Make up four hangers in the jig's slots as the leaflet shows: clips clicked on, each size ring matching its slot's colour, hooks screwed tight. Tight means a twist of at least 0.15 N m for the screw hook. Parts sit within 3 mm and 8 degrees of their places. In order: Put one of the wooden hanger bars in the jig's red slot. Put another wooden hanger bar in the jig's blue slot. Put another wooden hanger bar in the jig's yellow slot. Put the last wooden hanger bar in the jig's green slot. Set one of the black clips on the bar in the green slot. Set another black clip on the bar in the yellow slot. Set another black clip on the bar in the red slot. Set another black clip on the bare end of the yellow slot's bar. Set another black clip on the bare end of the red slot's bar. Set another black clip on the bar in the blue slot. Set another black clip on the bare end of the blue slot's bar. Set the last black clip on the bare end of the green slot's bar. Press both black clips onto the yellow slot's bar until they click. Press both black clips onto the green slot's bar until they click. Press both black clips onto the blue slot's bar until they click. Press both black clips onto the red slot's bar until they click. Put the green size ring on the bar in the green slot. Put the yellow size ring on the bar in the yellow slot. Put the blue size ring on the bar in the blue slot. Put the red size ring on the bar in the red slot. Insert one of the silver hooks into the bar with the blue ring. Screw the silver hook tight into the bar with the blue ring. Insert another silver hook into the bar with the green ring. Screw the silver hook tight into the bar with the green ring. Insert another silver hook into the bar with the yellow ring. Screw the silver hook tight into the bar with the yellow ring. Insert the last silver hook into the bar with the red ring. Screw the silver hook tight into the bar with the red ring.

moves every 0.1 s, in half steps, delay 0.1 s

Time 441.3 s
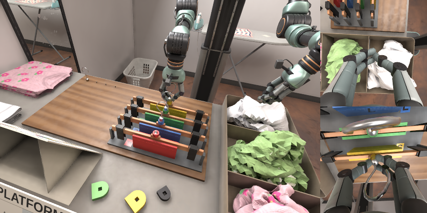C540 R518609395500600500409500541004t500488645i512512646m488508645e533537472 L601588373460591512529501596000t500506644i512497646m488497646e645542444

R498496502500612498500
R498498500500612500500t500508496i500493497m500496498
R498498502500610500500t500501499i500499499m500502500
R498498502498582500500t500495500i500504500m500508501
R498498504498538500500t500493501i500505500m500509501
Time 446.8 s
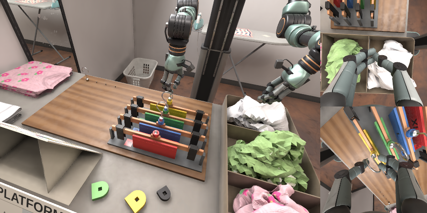C540 R518596394501600501424501435020t500481646i512518646m488519647e534537472 L601588373460591512529501596000t500506644i512497646m488497646e645542443

R498498502498542500500
R500498502498518500500t500502499m500496499
R500498504500506500500
hold
R500498502m500495498
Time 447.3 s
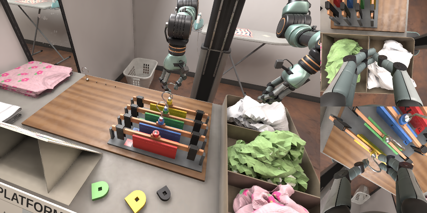C540 R518596394500600500410500456021t500481646i512518646m488520647e534537472 L601588373460591512529501596000t500506644i512497646m488497646e645542443

Rm500494498
Rt500503499
R502498504500484500500t500498499i500504500m500498498
R502498506500444500500m500499498
R504498506500416500500t500497500m500500499
R504498506500404500500m500503501
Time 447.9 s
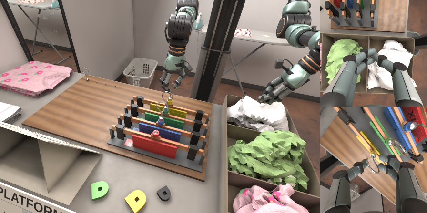C540 R518596394500600501432500427024t500479645i512521646m488518645e534537472 L601588373460591512529501596000t500506644i512497646m488497646e645542443

R502490506500422500500m500503501
R500478506500462498500m500503501
R500462504500488498500t500499500
R500444502
R496438504500506500500
